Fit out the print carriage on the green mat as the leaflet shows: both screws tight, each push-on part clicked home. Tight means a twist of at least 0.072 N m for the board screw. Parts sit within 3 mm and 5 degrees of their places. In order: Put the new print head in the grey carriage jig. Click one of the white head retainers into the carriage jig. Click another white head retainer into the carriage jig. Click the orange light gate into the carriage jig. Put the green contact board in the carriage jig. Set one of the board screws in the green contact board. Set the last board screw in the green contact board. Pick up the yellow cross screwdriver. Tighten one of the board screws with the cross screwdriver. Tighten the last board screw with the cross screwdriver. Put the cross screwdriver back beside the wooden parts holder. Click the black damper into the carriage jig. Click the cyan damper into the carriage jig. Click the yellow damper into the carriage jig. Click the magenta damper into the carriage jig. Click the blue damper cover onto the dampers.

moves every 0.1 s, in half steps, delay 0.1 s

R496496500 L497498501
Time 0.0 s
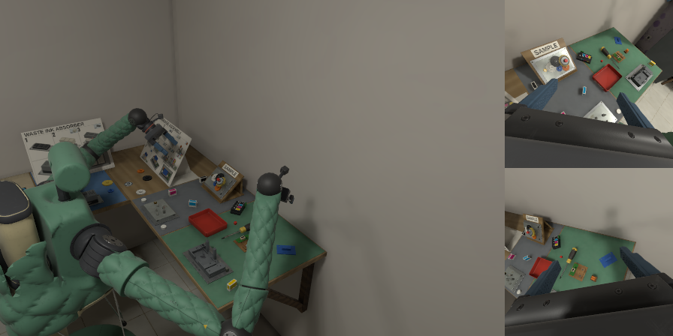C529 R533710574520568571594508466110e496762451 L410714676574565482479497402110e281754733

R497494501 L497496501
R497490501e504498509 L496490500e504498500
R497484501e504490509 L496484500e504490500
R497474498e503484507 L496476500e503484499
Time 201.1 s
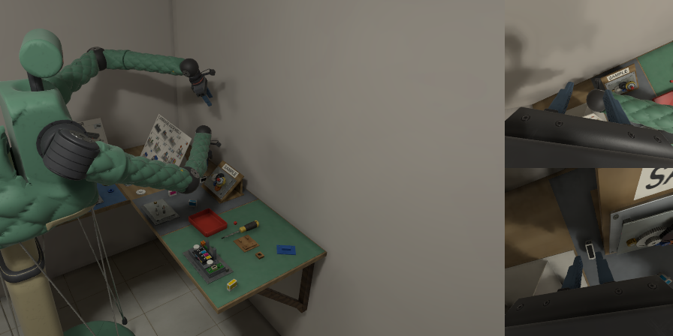C529 R442772729500600499556500417025e436713602 L452671730541585532503533406055e306624741

hold
hold
hold
hold
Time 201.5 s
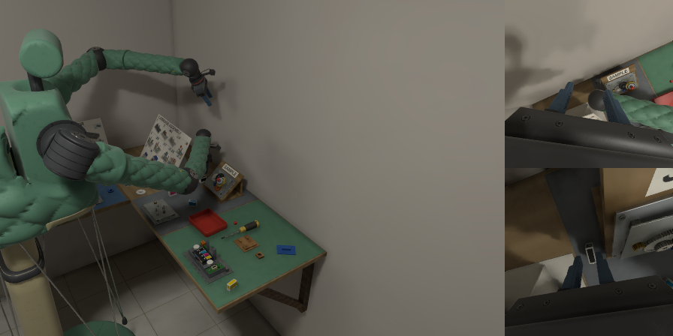C529 R442776730500600500556500417025e435714602 L452671730541585532504533406055e306624741

hold
R498496499 L501496498
R497496501
L498498499
hold
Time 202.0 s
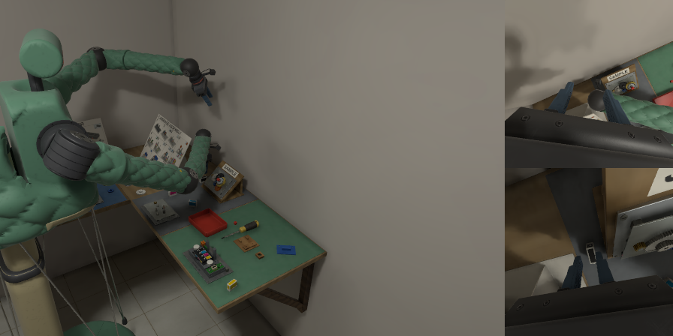C529 R442776730500600500556500417025e435713602 L452671730541585532504533406055e306624741

hold
hold
R500514491
R500532487500498500500
R500542487 L500496496
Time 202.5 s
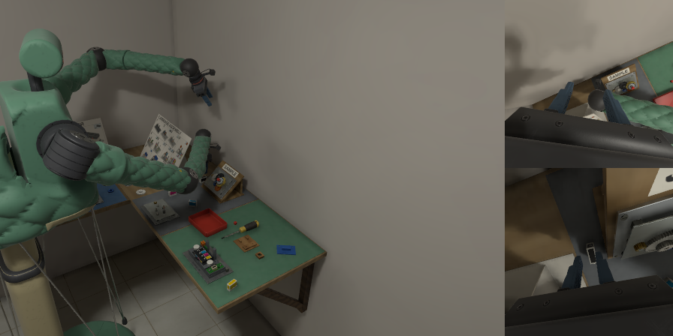C529 R442777730500600500556500417025e435714602 L452671731541585532504533406055e306625742

R499534493
R500532496
R499526497
R499514497
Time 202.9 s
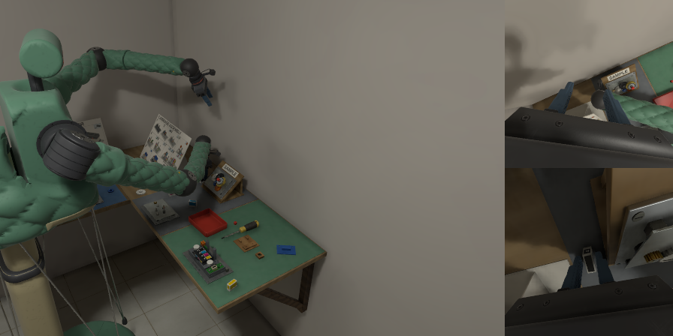C529 R442785728500600500556500417025e433716602 L452671730541585532504533406055e306625742

hold
R500496496
hold
R500496496500500500475
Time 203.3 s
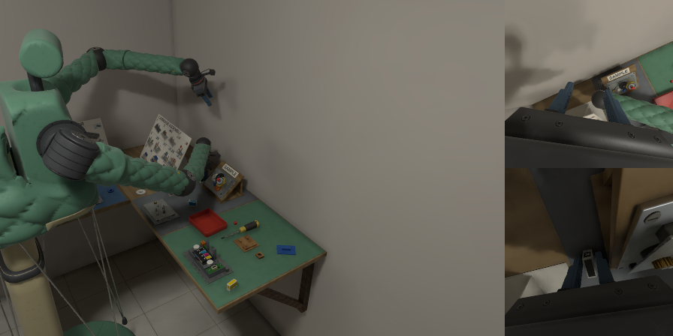C529 R442788729500600500556500417025e432716602 L452671731541585532504533406055e306625742

hold
hold
hold
R499490497
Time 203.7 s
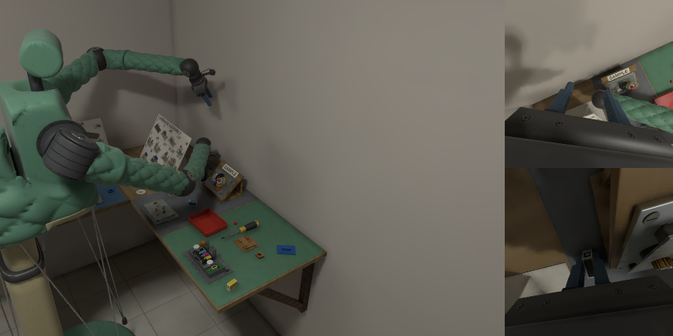C529 R442788728500600499556500417016e432716602 L452671731541585532504533406055e306625742

R499468497e487488518
R499440497
R500416496
R500402491501498498500
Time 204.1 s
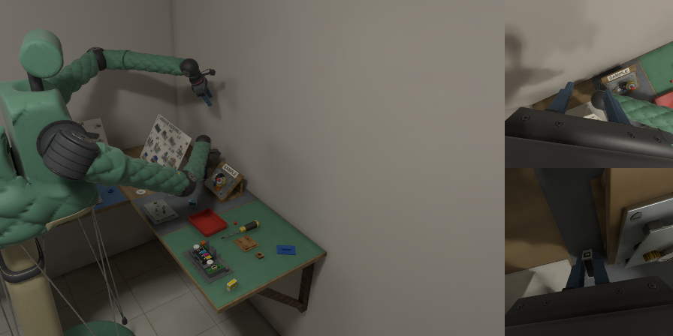C529 R442783728500600500556500417016e434716601 L452671731541585532504533406055e306625742

R503404475504486495500
R506416452509472491500
R511442428515458487500e563518425
R511466413516448483500e565526406
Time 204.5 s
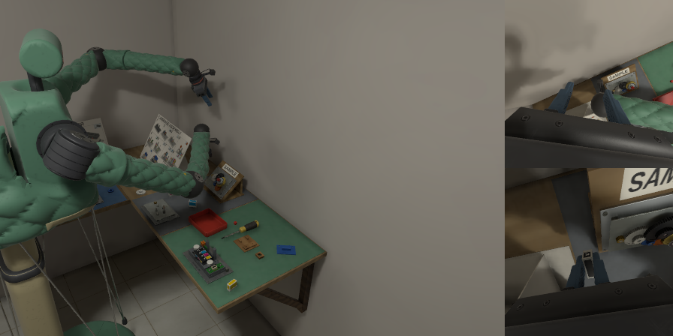C529 R442764724504600503564500423016e444715594 L452671731541585532503533406055e306625742

R510484406517446481500
R509486407515446481500
R510488406514444480500
R508488405512442479500
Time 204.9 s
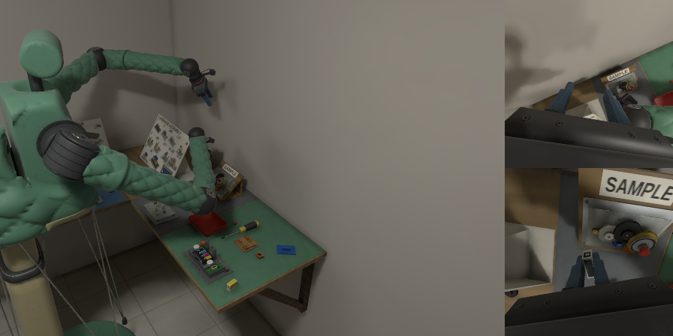C529 R444759706513597519587497451016e459720571 L452671730541585532503533406055e306625742

R506490404510444478500
R509490399506444477500
R510492397502444477500
R510492397498444475500
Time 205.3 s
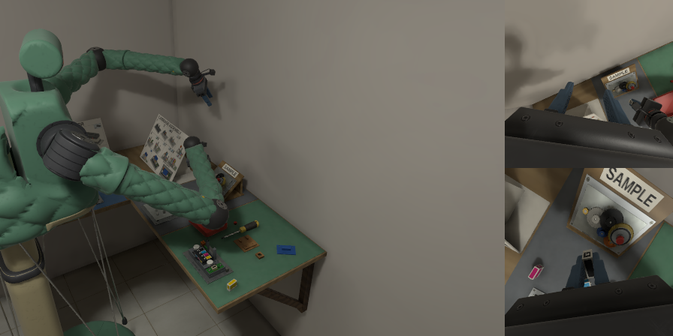C529 R446757687519593532598484488016e472717548 L452671731541585532504533406055e306625742

R510494397495444473500
R510494397493446473500
R508496396489446475500
R508496396487446476500
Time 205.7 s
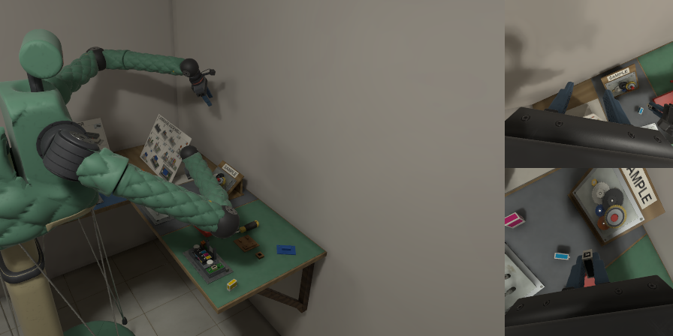C529 R448756666522590538590466527016e482709527 L452671730541585532503533406055e306625742

R508498396483446479500
R509500394480446480500
R510500392478446481500
R508502391477446483500
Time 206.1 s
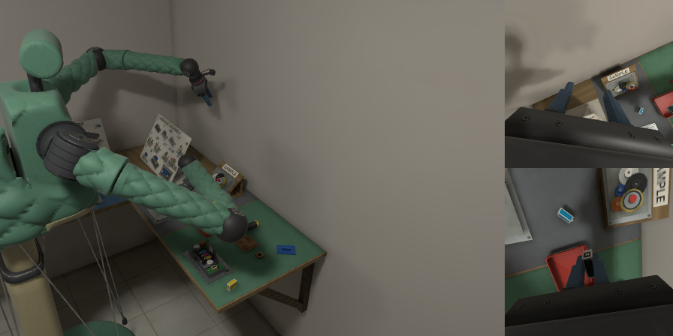C529 R450755645522590537566458562016e489698509 L452671730541585532504533406055e305625742

R507504393475446487500
R506506395475446488500
R506508395474446490500
R506508395475446493500
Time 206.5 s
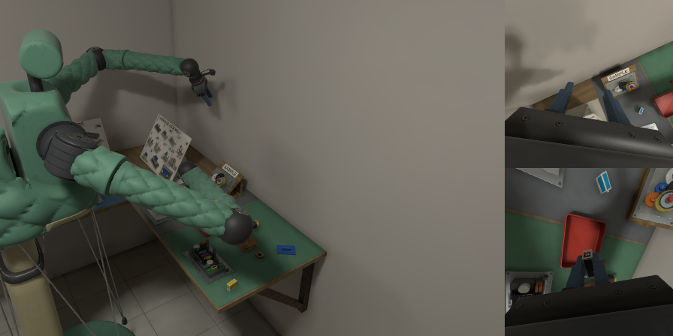C529 R451756623519593530532465588016e493686493 L452671730541585532504533406055e305625742

R505508392475444497500e504442434
R504508394476444500500
R504508394477444503500
R504512394476442504500
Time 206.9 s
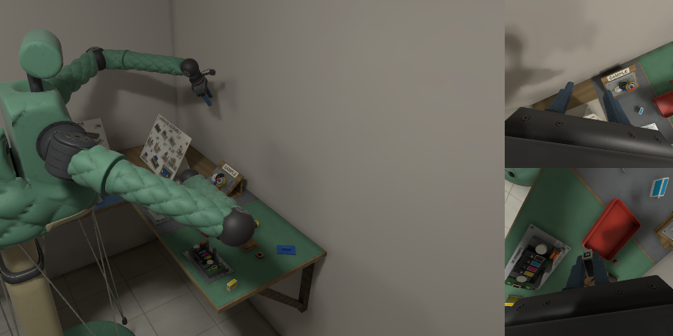C529 R452758602513597520493481598016e493675478 L452671730541585532504533406055e305625742

R505512397477444507500
R504518399477446507500
R503534416480456506500
R501550435484464506500e496496485
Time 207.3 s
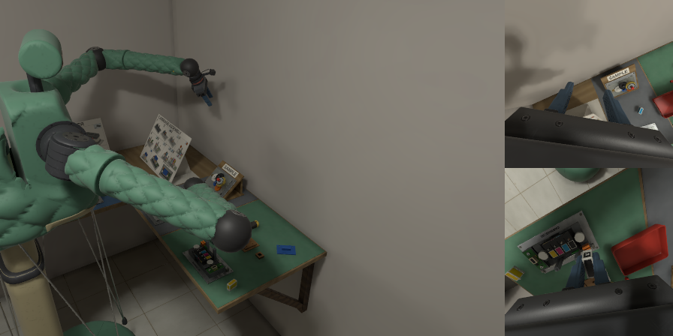C529 R453761580503600508455495589016e490667463 L452671730541585532504533406055e306625742

R500556461490478502500e500508504
R499550482496492500500e502516514
R498532495498498499500
R498510499
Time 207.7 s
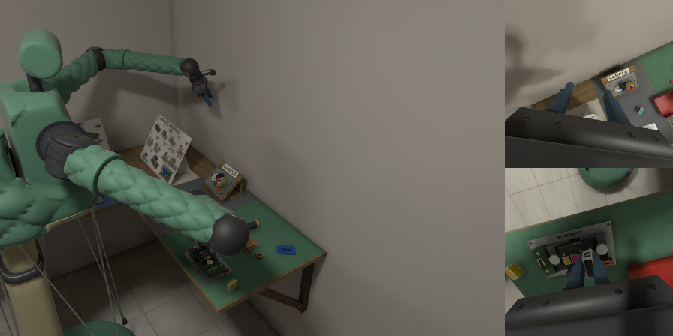C529 R454771571500600500440500580016e489667460 L452671730541585532504533406055e306625742

hold
hold
hold
hold
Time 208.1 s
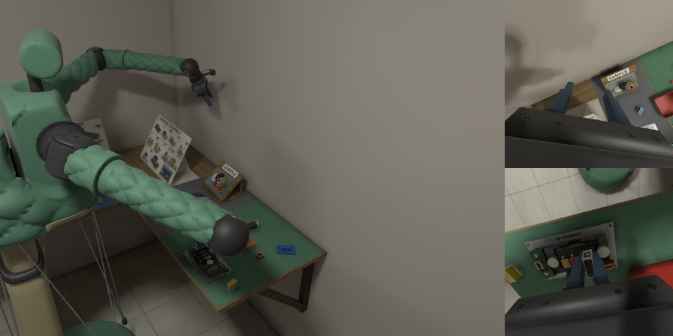C529 R454774570500600500440500580016e489668461 L452671730541585532503533406055e306625742

R498498504
hold
R497498503
R497498501
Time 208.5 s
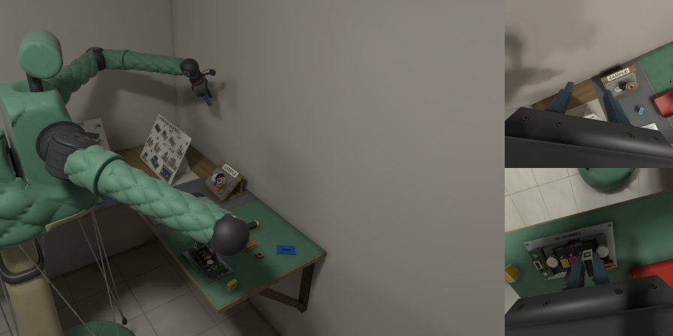C529 R454774571500600500440500580016e489668461 L452671730541585532503533406055e306625742

hold
hold
R496504498
R496510500502500501500
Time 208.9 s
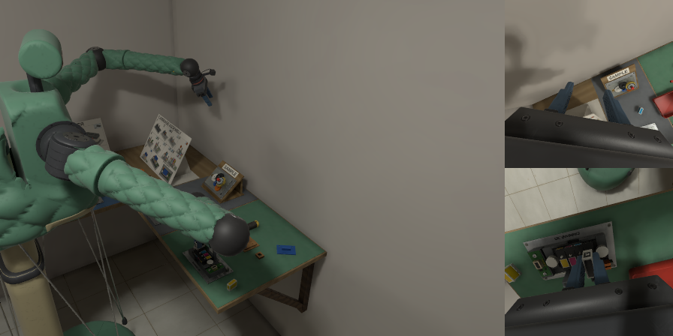C529 R454774571500600500440500580016e489668461 L452671730541585532503533406055e306625742

R497514501
R498512499
R496512498
R496512498
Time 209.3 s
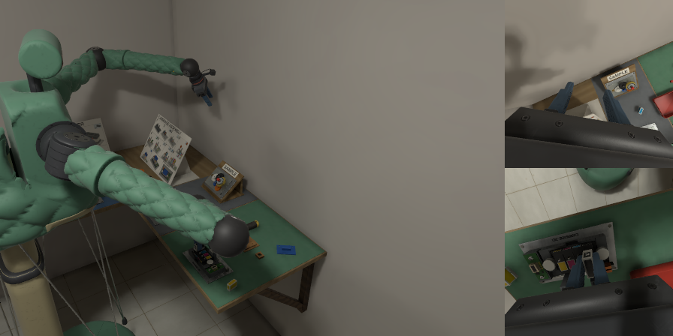C529 R454777571500600501440499580016e489670462 L452671730541585532503533406055e306625742

R498512499
R498516499
hold
hold
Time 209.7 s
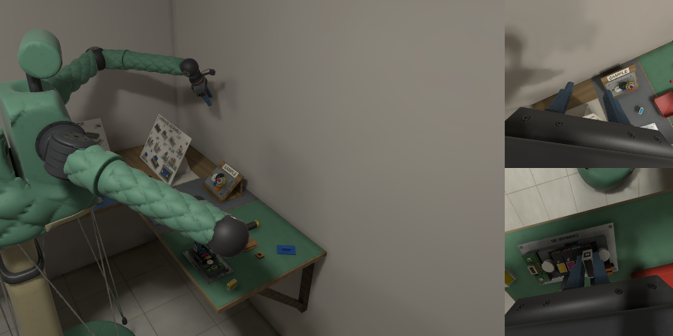C529 R454778571500600500440500580016e489671462 L452670730541585532504533406055e306625742

R498504499
R498496499
R498494499
hold
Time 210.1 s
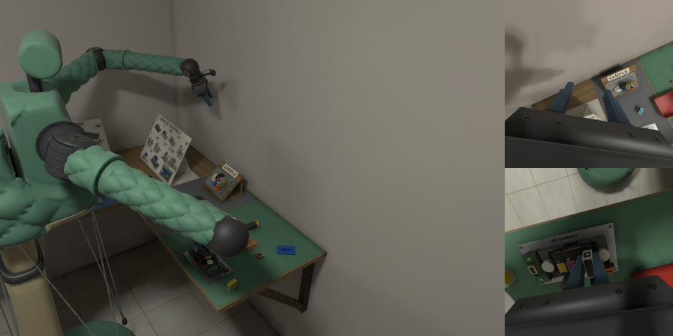C529 R454778571500600500440500580016e489671462 L452671730541585532503533406055e306625742

hold
hold
R498494499501500498511 L495494496
L495492491
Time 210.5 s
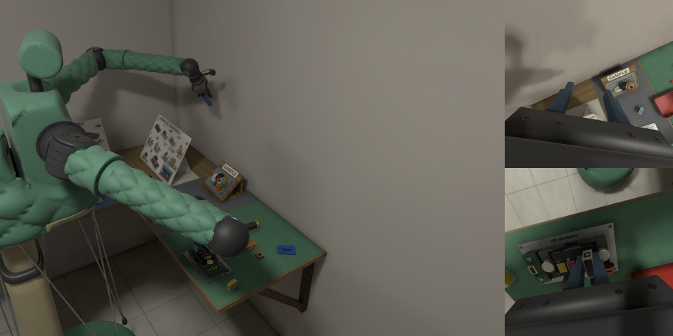C529 R454778571500600501440499580016e489671462 L452671730541585532504533406055e306625742

hold
hold
hold
R497494501
R497468503
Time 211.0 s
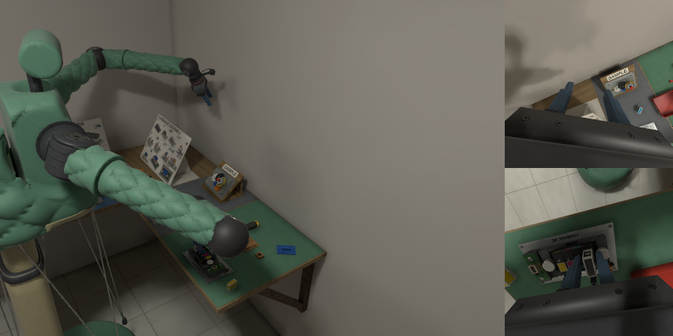C529 R454778571500600501440499580027e489670462 L452670729541585532504533406055e306625742

R496440509503506499500
R492428532508522497500
R488432556516540494500e511496529
R486450575519550493500
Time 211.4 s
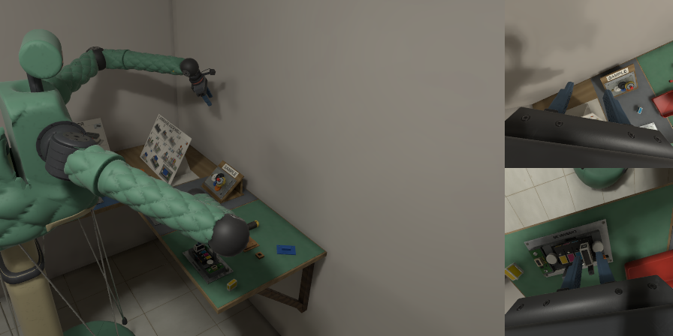C529 R453768574501600503446498584027e489668461 L452670729541585532503533406055e306625742

R486468584520556494500
R484482587520558494500
R485486586521558497500
R483486585522558499500
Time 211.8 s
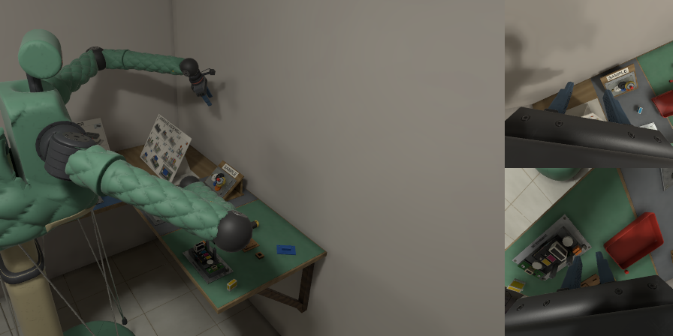C529 R451761591509598515481487597027e492672471 L452670729541585532503533406055e306625742

R482488584523558504500e504548568
R482490584521558507500e502548573
R482492584519558511500
R481494586518558513500
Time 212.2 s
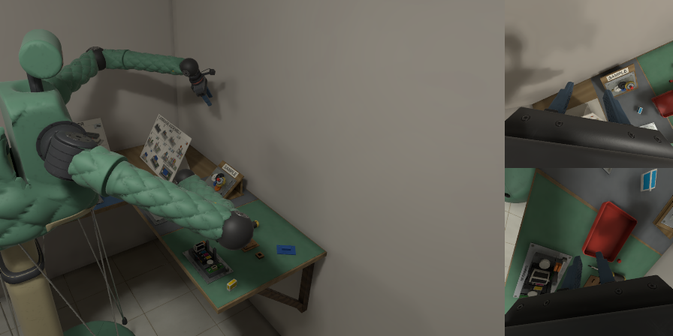C529 R448759609515596524522473594027e493682484 L452670729541585532503533406055e306625742

R482496584518556515500
R482500584514556517500
R482502584512558521500
R479504580512556523500
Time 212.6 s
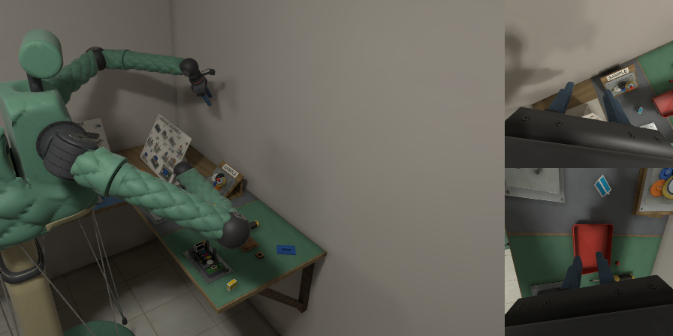C529 R444758627516595528561468573027e490694499 L452670729541585532504533406055e306625742

R479504580509558524500e476554577
R479506580507558523500
R480508583505558522500
R481512581504556524500
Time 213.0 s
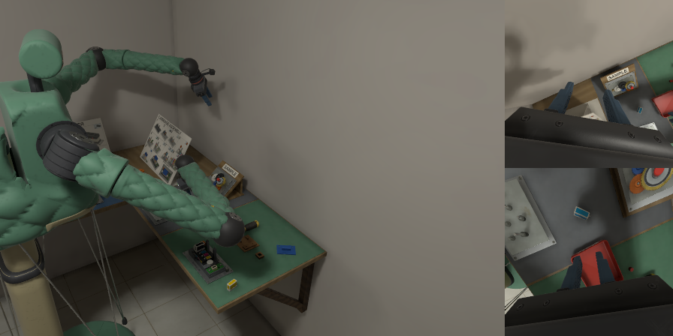C529 R440760644511595528589478539027e485706514 L452670729541585532504533406055e305625742

R480516577502554525500
R482532569501550522500
R484546559502544519500
R490554537501528512500
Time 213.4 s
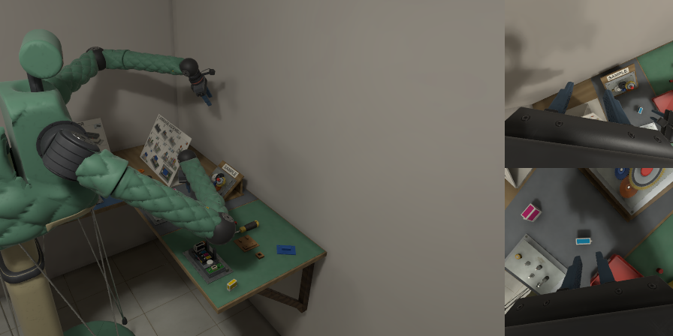C529 R436765661505597525600494501027e477717529 L452670730541585532504533406055e306625742

R495552515502514505500
R499532502
hold
hold
